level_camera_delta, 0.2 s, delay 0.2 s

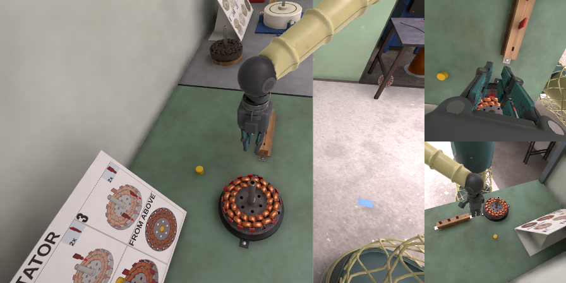R 71 538 437, 0 100 0, 94 0 -34, 20. Camera 640, -7 76 64, 100 9 0

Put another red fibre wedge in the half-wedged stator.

R543507563500493499500
